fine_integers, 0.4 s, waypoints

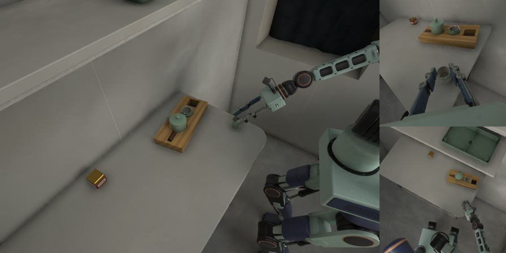R 410 -146 65, 70 39 -60, 49 -87 1, 40. Camera 378 553 748, 24 -62 -75, -94 -35 -1
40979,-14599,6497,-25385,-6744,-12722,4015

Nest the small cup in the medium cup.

53827,-12237,12357,-27165,-2653,-13499,2910
